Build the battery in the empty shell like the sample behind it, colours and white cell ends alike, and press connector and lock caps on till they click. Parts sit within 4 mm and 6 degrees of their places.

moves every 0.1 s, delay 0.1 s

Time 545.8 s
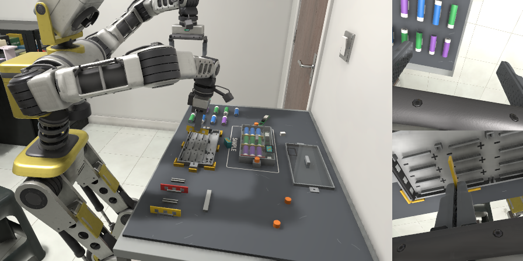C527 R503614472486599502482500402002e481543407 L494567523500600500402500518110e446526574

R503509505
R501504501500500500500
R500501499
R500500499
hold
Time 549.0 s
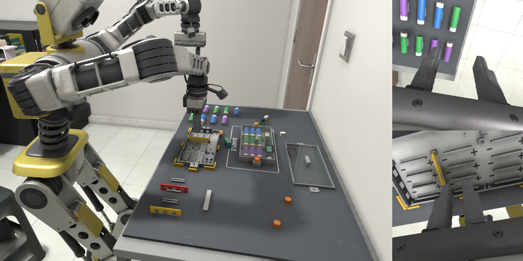C527 R501611461500600500482500402015e477535393 L497578521500600500402500518032e450530574

R484493441 L519554493499499500500e517514493
R484494441 L519555493e519517492
R485496441 L516552494e518517492
R485498440 L513545495
R484499439 L509534497500500499500
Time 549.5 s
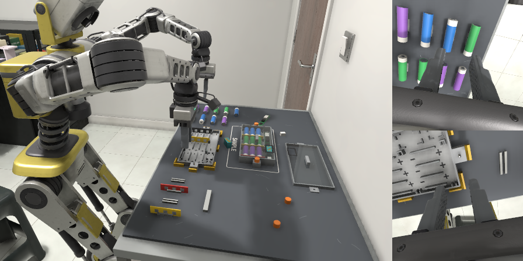C527 R493608429500600500482500402030e462534363 L506607518499600500401499517032e460538569

R484500440 L504523498
R485501440e453515458 L501512500
R485502440e450518463 L500504500
R485505444
R487509451
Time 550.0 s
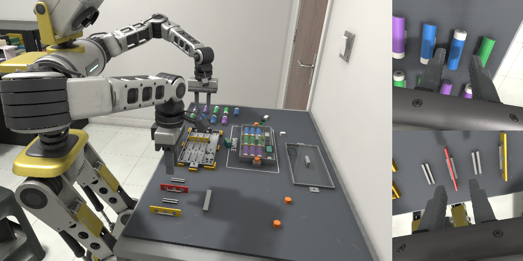C527 R484608396500600501482501402030e435544340 L508615517500600500401500517032e461541569

R491512464
R496513479
R499510491
hold
R500501499
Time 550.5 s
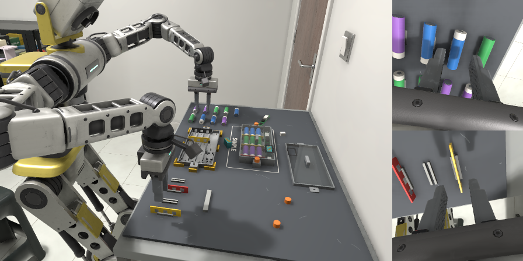C527 R481614383500600500482500402030e426550336 L508615517500600500401500517032e461541569

R500500500500499500500
hold
R500500500500500500500
L500503501
L501508503
